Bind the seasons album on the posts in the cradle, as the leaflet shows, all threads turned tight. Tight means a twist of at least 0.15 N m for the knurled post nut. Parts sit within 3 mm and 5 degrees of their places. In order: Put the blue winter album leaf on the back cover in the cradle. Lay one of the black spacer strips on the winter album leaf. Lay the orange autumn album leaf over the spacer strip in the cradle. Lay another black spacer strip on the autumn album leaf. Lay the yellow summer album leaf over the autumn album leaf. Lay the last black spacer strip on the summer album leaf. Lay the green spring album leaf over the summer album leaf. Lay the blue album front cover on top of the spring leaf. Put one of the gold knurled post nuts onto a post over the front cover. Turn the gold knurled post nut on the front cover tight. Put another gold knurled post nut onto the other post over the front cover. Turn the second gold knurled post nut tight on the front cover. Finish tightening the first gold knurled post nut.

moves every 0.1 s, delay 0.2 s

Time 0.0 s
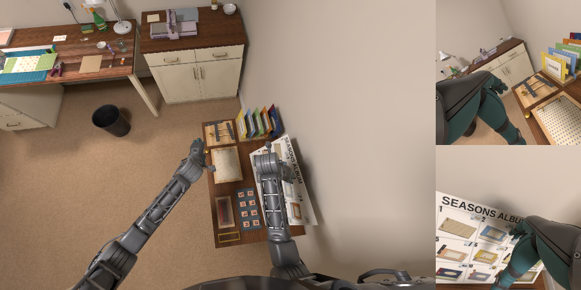C568 R570690294493599511597509479096t515488623i521606624m504606625r487607622e556643203 L485697318512599511510510401096t515512623i521394624m504394625r487393622e428642215 E492569

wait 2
Li501500500r500511501
Li502500500m501500500r500542494
Lm502500500r502564467
Li502500500r503552448
Lr503525455
Lr501503475
Lr500500492
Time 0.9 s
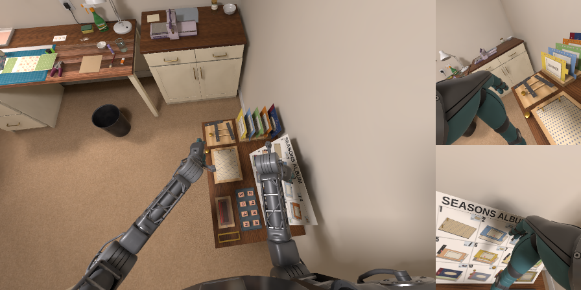C568 R570690294493599511597509479096t515488623i521606624m504606625r487607622e556643203 L485697318512599511510510401096t515512623i523395624m506394625r490459582e428642215 E492569

Lr500500496
hold
Ri501500500r500489501
Ri502500500m501500500r500458494
Rm502500500r502436467
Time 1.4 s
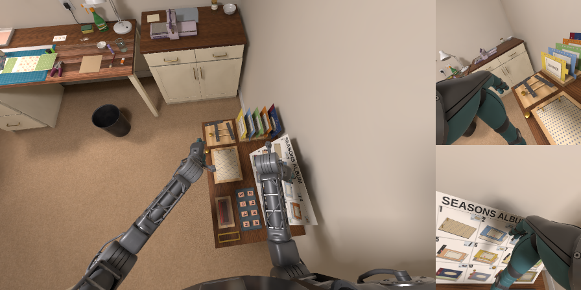C568 R570690294493599511597509479096t515488623i521606624m504606625r487605622e556643203 L485697318512599511510510401096t515512623i524395624m506394625r490460567e428642215 E492569

Rm502500500r503448447
Ri501500500r502476456
Rr501496478
Rr500499493
Rt500501500i500499500m500499500r500500495 Lt500499500i500501500m500501500
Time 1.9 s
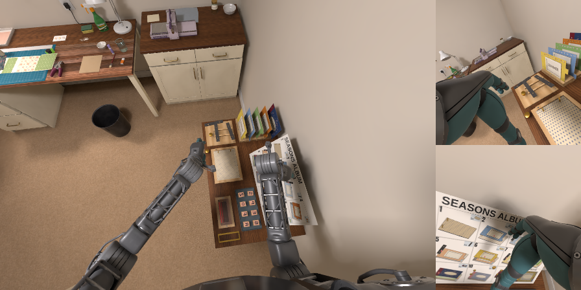C568 R570690294493599511597509479096t515488623i524605624m506606625r490540571e556643203 L485697318512599511510510401096t515512623i524395624m506394625r490460566e428642215 E492569

R495498504500496500500t500512501i500485501m500488500e506501503 L500500501500501500500t500488501i500515501m500512500
R488495509499490501500i500485501e516504507 L499501503499502501500
R478490516498482501500t500514501i500487500m500488500e530506516 L498501505498504502500t500486501i500513500m500512500
R470486521497475501500t500512500i500489500m500488500e531505522 L498501507497506503500t500488500i500511500m500512500
R460481526496466500500t500513500i500488500m500488500e523503527 L496501510496508504500t500487500i500512500m500512500
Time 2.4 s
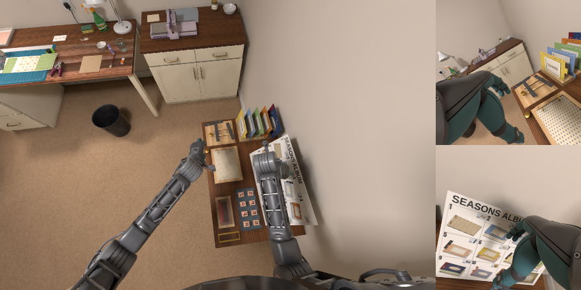C568 R565688297491599509599510491077t515500624i524590625m506595625r490540567e562645206 L484697319511599509507508401077t515500624i524410625m506406625r490460566e427642217 E492569

R452476528495459498500t500513500i500488500m500488500e513502531 L493501513495509505500t500487500i500512500m500512500
R447472528495455496500t500512500i500488500m500488500e510501535 L490500514495510505500t500488500i500512500m500512500
R447470525495454493500t500510500i500488500m500488500 L489499513495510505500t500490500i500512500m500512500
R450470521496454491500t500509500i500489500m500488500 L486499513495509505500t500491500i500511500m501512500
R452470517497454488500t500509500i500495500m500490500 L484497514494508505500t500491500i500505500m501507500
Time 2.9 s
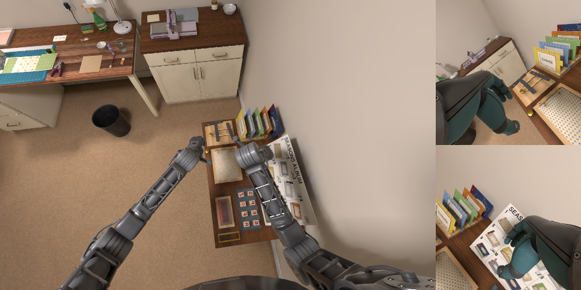C568 R542676310496600495582506557041t515518624i524572625m506576625r490540566e570646222 L480697325504600500491500400041t515482624i524428626m506424625r490460566e423638226 E492569

R454470513497455486500t500504500i500497500m500495500 L483496515494508505500t500496500i500503500m500505500
R455470510498455483500t500503500m500497500 L482494515495508505500t500497500m500504500
R458470507499456481500e504491538 L479493515495508504500i500502500m500501500
R460471505500457478500t501509498i500495499m500495498r500500498 L478491515495507504500t501490498i499506499m500505498r500500498
R462471504501458476500t500501500i500499500m500499500r500500499 L476489516495506504500t500499500i500501500m500501500r500500499
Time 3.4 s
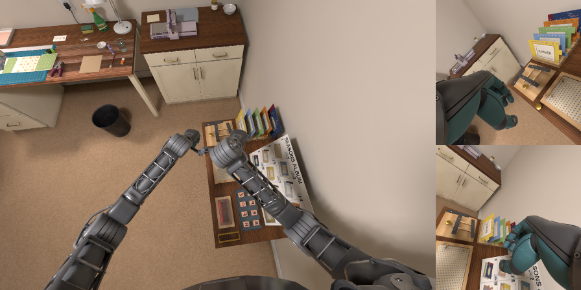C568 R520661316528596499517496598025t515526625i524566625m506566626r490540566e572643240 L471695331495599491477490403025t515474625i524434626m506434625r490460566e419632236 E492569

R463472501502459475500t500508498i500496499m500496499r500500499 L476488516496506504500t500492498i499503499m500505499r500500499
R465473499503461473500t499498501i500502501m500502501r500500501 L474486516496506503500t499503501i500497501m500499501r500500501
R466474498504462471500i500502500 L473484516496505503500i500498500
R466475496505463469500 L472482516496504503500
R467476494506464468500 L472481516496504503500
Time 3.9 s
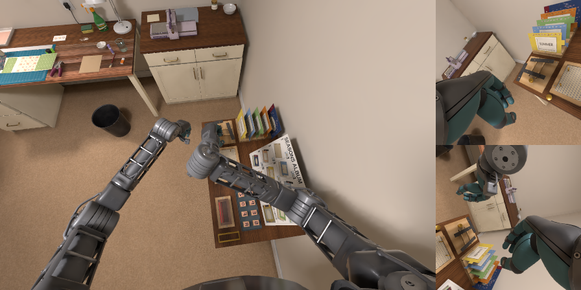C568 R502646319558574534448502585019t515530624i524564626m506565625r490540566e570635258 L458688339487598484468481407020t515470624i523436626m506436625r490460566e415625245 E492569

R468477493508465466500 L472478516497504502500
R469479492509466465500 L471476516497504501500
R470481490510468464500 L470474515497503501500
R470482488511469463500 L470472516498503501500
R470484487512470462500 L470470516498502500500
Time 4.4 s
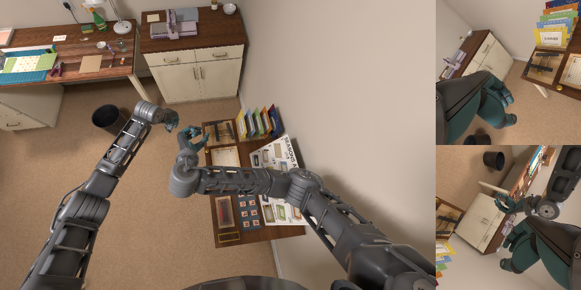C568 R486633316555529578418536545022t515529625i524565625m506565625r490540566e566626271 L443677347483596479463474411022t515472625i523435625m506435625r490460566e412618251 E492569

R471486485514472462500 L470469515499502499500
R472489483515473461500 L470467514499502499500
R472492481516474460500 L470465513500502499500
R473496481517475460500 L471463514500502498500
R474500479519475460500 L470462513501502498500
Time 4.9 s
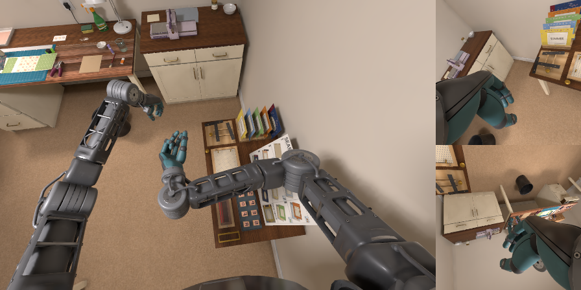C568 R470624309513481597442578523022t515529625i524565625m506565625r490540566e560614281 L428661354483596478459473413022t515472625i523435625m506435625r490460566e408609257 E492569

R476504478520476460500 L471460512502501498500
R478507476521477459500 L471458511502501497500
R480511476521479459500 L471456510503501496500
R483515476522479459500e489486505 L471454510504501496500
R487517478521481463500e500504498 L474458507504501497500
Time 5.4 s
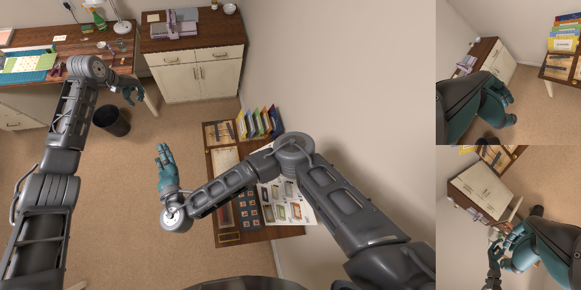C568 R455626297452461579493591541022t515529625i524565625m506565625r490540566e552602288 L413640360488598481456478413022t515472625i523435625m506435625r490460566e404599261 E492569

R491517480519484468500e509516493 L478462506504501497500
R494515485516488475500e508514494 L483471504503501497500
R496512489512491482500e505507497 L487477503502500498500
R499508494507494489500e503503499 L493487502501500499500
R500504497503497495500e503502499 L497494501
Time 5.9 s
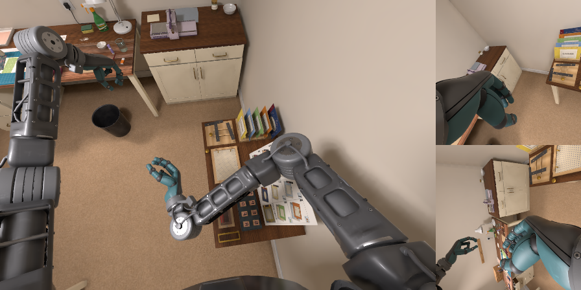C568 R449634287418475551521570568022t515529625i524565625m506565625r490540566e554606286 L403623363493599487454486413022t515472625i523435625m506435625r490460566e400590263 E492569

hold
hold
hold
B500500499
B500501494
B500503485
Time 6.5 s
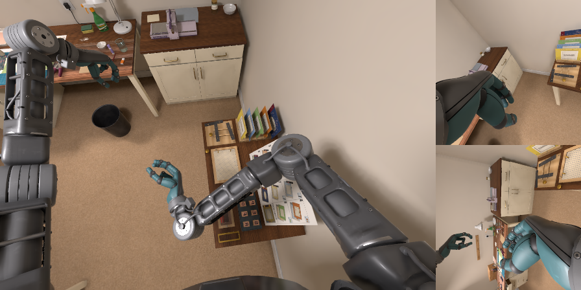C568 R449635286416477549523567571022t515529625i524565625m506565625r490540566e554606286 L402621363493599488454486413022t515472625i523435625m506435625r490460566e400589263 E492569

B500505474
B500507463
B500509453
B499510444
B499512436
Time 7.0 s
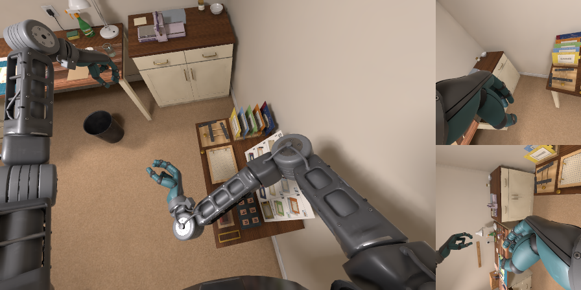C569 R446634289418477552526567570022t515529625i524565625m506565625r490540566e551604285 L403619368493599488450486415022t515472625i523435625m506435625r490460566e396588268 E492569

B498513429
B497514423
B496515419
B496515416
B495515414
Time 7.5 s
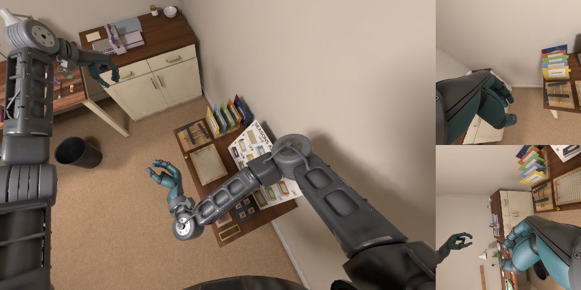C569 R450636289419477554527567569022t515529625i524565625m506565625r490540566e555607282 L409622369493599488448486416022t515472625i523435625m506435625r490460566e400590269 E492569

B494514414
B493513415
B493512418
B493511422
B493510428
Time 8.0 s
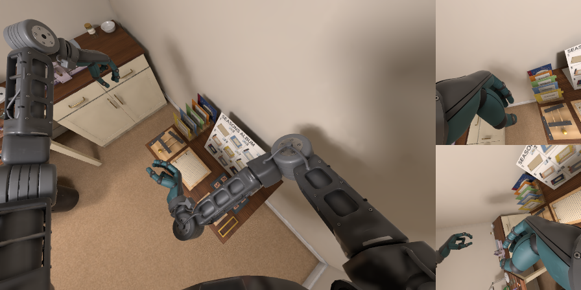C568 R452637288419477554527567569022t515529625i524565625m506565625r490540566e557608281 L410623368493599488448486416022t515472625i523435625m506435625r490460566e401591268 E492569

B493508435
B493506443
B494505452
B496504461
B497503471
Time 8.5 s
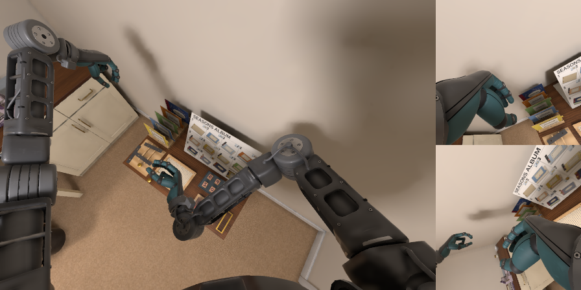C569 R448639285417477552525567570022t515529625i524565625m506565625r490540566e553610282 L404625364493599488450486414022t515472625i523435625m506435625r490460566e399593264 E492569

B498501482
hold
hold
hold
hold
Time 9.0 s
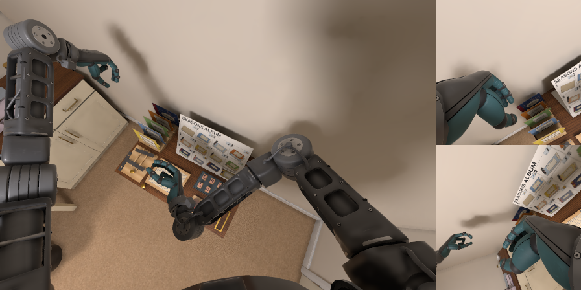C569 R447639284416477549523567571022t515529625i524565625m506565625r490540566e552610283 L400625361493599488453486413022t515472625i523435625m506435625r490460566e398593261 E492569

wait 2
R500502500 L500502500
R500506500e500506500 L500506500e500506500
R500510500e500511500 L500511500e500511500
R500514500e500515500 L500514500e500515500
R500517500e500517500 L500516500e500517500
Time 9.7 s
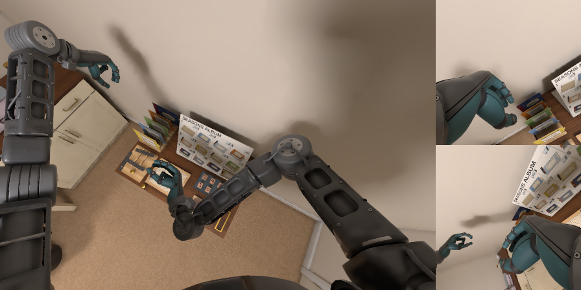C569 R446635282416477550524567570022t515529625i524565625m506565625r490540566e551605281 L400621360493599488453486413022t515472625i523435625m506435625r490460566e397589260 E492569

R500522500e500520500 L500521500e500520500
R500525500e500523499 L500526500e500523500
R500526500e500524499 L500527500e500524499
R500525500e500523499 L500525500e500524500
R500523500e500522500 L500522500e500522500
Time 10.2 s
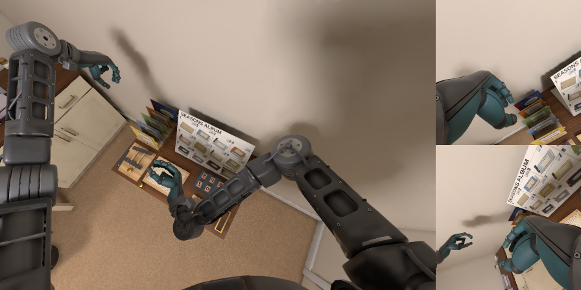C569 R447640284416477550524567570022t515529625i524565625m506565625r490540566e553610282 L401626362493599488452486413022t515472625i523435625m506435625r490460566e398593261 E492569

R500521500e500522500 L500521500e500522500
R500521500e500522500 L500521500e500522500
R500522500e500522500 L500522500e500522500
R500523500e500522500 L500522500e500522500
R500522500e500522500 L500522500e500522500
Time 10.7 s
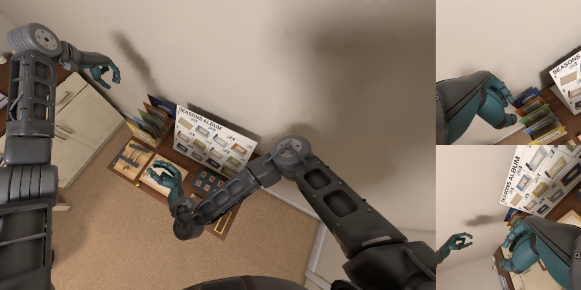C569 R446641285416477549523567571022t515529625i524565625m506565625r490540566e551611284 L399627362493599488454486413022t515472625i523435625m506435625r490460566e397594262 E492569

R500520500e500521501 L500521500e500522500
R500521500e500522500 L500522500e500522500
R500521500e500522500 L500521500e500522500
R500523500e500523500 L500523500e500522500
R500522500e500522500 L500522500e500522500
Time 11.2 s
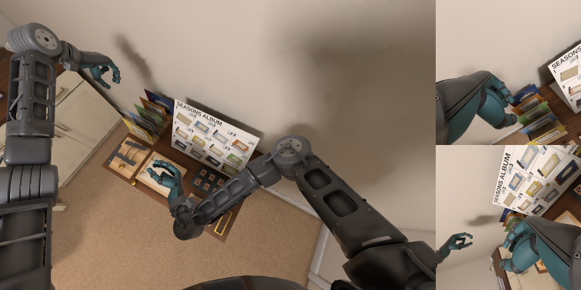C569 R446641283416477549523567571022t515529625i524565625m506565625r490540566e551611282 L399627360493599488454486413022t515472625i523435625m506435625r490460566e397594259 E492569

R500522500e500521500 L500522500e500522500
R500521500e500521500 L500520500e500521500
R500521500e500521500 L500521500e500521500
R500520500e500521500 L500520500e500521500
R500522500e500522500 L500522500e500522500
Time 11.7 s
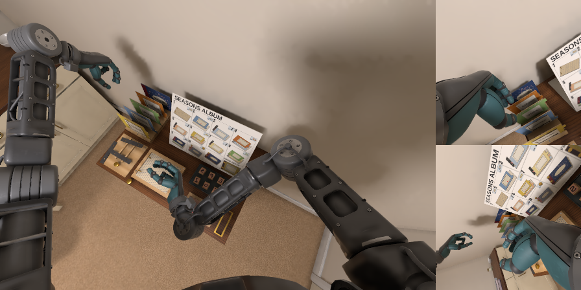C568 R449638283416477549523567571022t515529625i524565625m506565625r490540566e554608282 L402624360493599488453486413022t515472625i523435625m506435625r490460566e400591259 E492569

R500522500e500522500 L500522500e500522500
R500522500e500522500 L500523500e500522500
R500521500e500521500 L500521500e500521500
R500521500e500521500 L500521500e500521500
R500521500e500521500 L500521500e500521500
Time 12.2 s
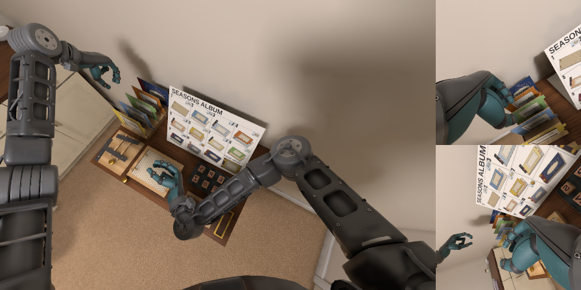C569 R444643286416477550524567570022t515529625i524565625m506565625r490540566e549613284 L398629364493599488452486413022t515472625i523435625m506435625r490460566e395596263 E492569

R500521500e500521500 L500521500e500521500
R500521500e500521500 L500521500e500521500
R500521500e500521500 L500521500e500521500
R500521500e500521500 L500521500e500521500
R500520500e500521500 L500520500e500521500
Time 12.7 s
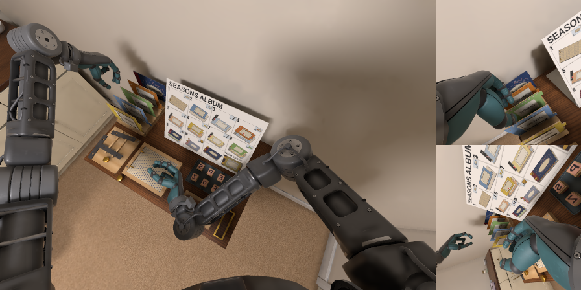C569 R445639284416477549523567571022t515529625i524565625m506565625r490540566e551609282 L399625361493599488453486413022t515472625i523435625m506435625r490460566e397592261 E492569

R500521500e500521500 L500520500e500521500
R500521500e500521500 L500521500e500521500
R500520500e500520501 L500520500e500520500
R500516500e500519501 L500517500e500519501
R500512500e500516502 L500512500e499516501
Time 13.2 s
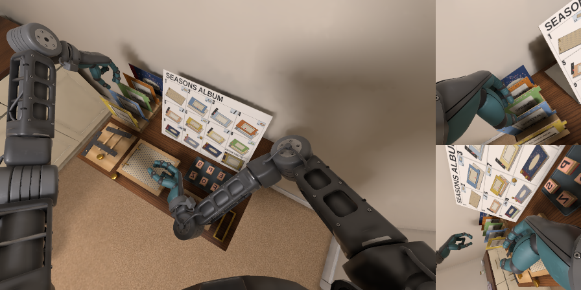C569 R449647283416477550523567571022t515529625i524565625m506565625r490540566e554617281 L403633361493599488453486413022t515472625i523435625m506435625r490460566e400600260 E492569

R500508500e500511501 L500507500e500510501
R500504500 L500504500
hold
hold
hold
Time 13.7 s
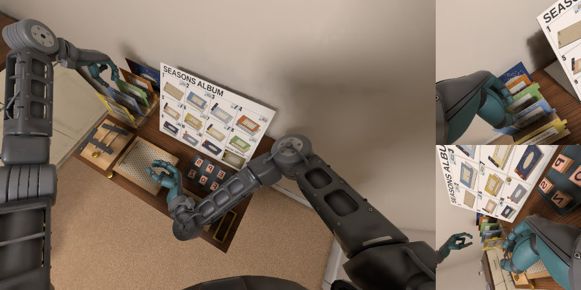C569 R450635281416477550524567570022t515529625i524565625m506565625r490540566e555606279 L404621359493599488452486413022t515472625i523435625m506435625r490460566e400589258 E492569

R500501500
hold
E505499
E524494
E556486
E591476
E622469
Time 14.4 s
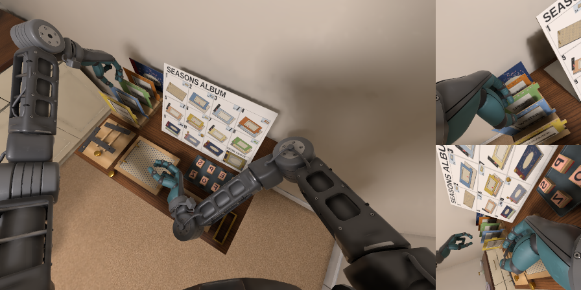C569 R448640280417477551525567570022t515529625i524565625m506565625r490540566e553611278 L403626359493599488451486414022t515472625i523435625m506435625r490460566e399594259 E497568

E639464
E643464
E630467
E603474
E566483
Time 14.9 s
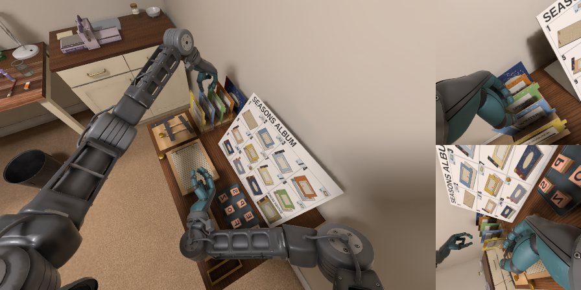C560 R486645303458477588559567546022t515529625i524565625m506565625r490540566e573616244 L491631393488599494412486454022t515472625i523435625m506435625r490460566e433599311 E534558

hold
hold
hold
hold
hold
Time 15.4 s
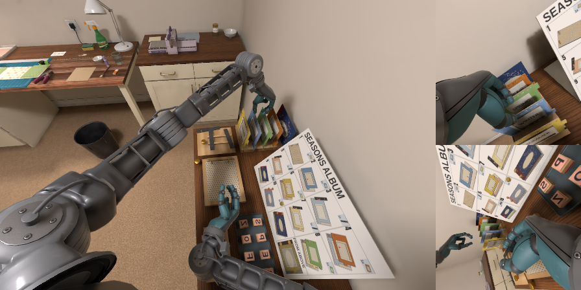C555 R506643301492477597571567522022t515529625i524565625m506565625r490540566e566613215 L543629384486599498402486488022t515472625i523435625m506435625r490460566e459597328 E548555

hold
L501508501
L502516502
L503526503
L503530503500501500500
L501531503
L499527502
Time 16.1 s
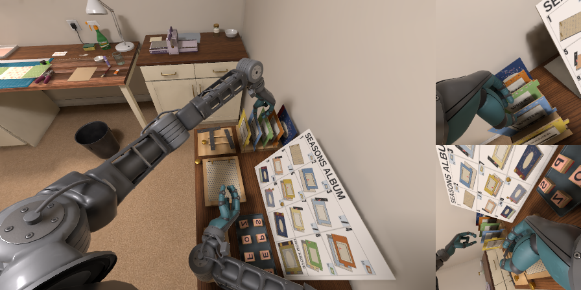C554 R508642303492477597571567521022t515529625i524565625m506565625r490540566e568612217 L546637387486599498402486489022t515472625i523435625m506435625r490460566e463598329 E548555

L499520501
L499514500
hold
L500503500
hold
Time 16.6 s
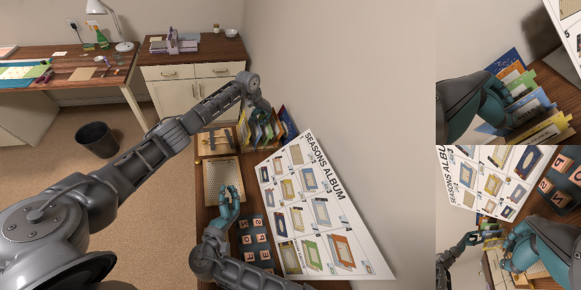C554 R508642303492477597571567521022t515529625i524565625m506565625r490540566e568612217 L546646387486599498402486490022t515472625i523435625m506435625r490460566e463601328 E548555

Lt500494500i500504500m500505500
hold
Lt500494500i500504500m500505500
Lt500495500i500504500m500505500
Lt500495500i500504500m500505500
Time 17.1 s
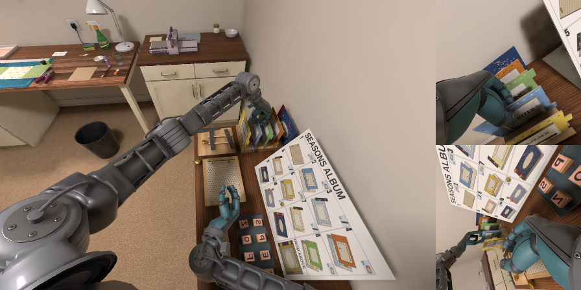C555 R506643301492477597571567521022t515529625i524565625m506565625r490540566e566613214 L544647385486599499402486490012t515466625i523439625m506440625r490460566e461602326 E548555

Lt500495500i500504500m500505500
Lt500495500i500505500m500506500
Lt500495500i500505500m500505500
L500499500t500500499i500505500
L500494500t500496499i500501500m500502499
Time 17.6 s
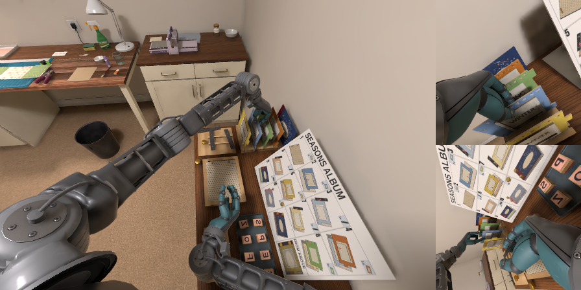C554 R508642303492477597571567521022t515529625i524565625m506565625r490540566e568612217 L546646388486599499402486490000t515461625i524445625m507446626r490460566e463601328 E548555

L500486500t502482493i499505497m499508495r500500498
L500473500t504468486i497511494m498514492r500500497
L501462500t505462479i496516492m498518489
L501452500m497518489r500500497
L500447501i497517492m496519489r500500497
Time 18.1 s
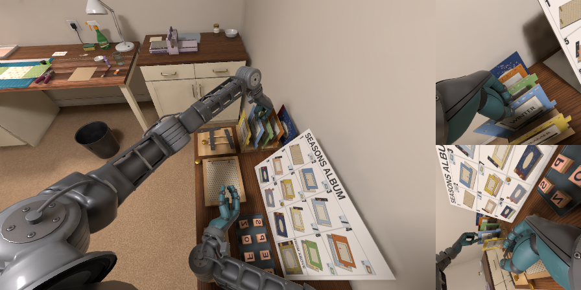C554 R508642303492477597571567521022t515529625i524565625m506565625r490540566e568612217 L546636387486599499402486490000t515458624i522447625m509448626r490460564e463598329 E548555

L498447500499500501500t505465481i499519491
L495453498499499503500m498518489r500500497
L487465494499498507500
L479477489499497512500i496517492r500499497
L474491481498497515500
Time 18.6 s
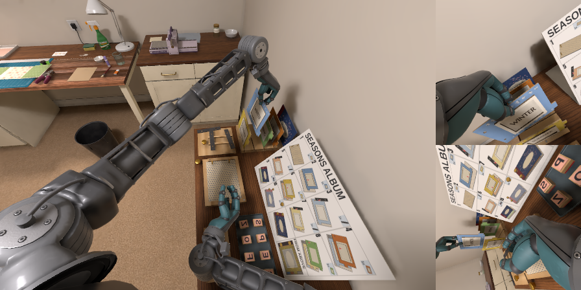C555 R506643301492477597571567521022t515529625i524565625m506565625r490540566e566613214 L542613384482598498402482489000t515458624i523447625m507448626r490460559e463589329 E548555

L475499473497496516500e487504504
L478507464497495516500t504464480i494515493m497519488r500499498
L482510456497495516500
L485512450497496515500e485511501
L486512448496496514500i501519491r499499499e482500505
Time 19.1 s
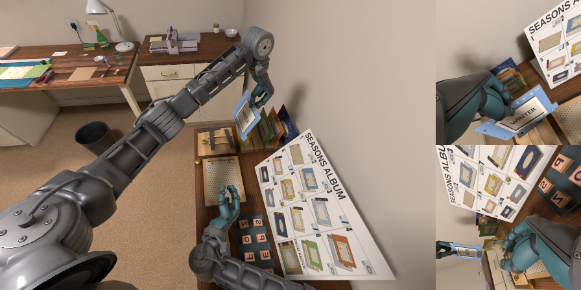C554 R508642303492477597571567522022t515529625i524565625m506565625r490540566e568612217 L531611371457590492412457483000t515458624i518446625m507449625r490458556e458591333 E548555

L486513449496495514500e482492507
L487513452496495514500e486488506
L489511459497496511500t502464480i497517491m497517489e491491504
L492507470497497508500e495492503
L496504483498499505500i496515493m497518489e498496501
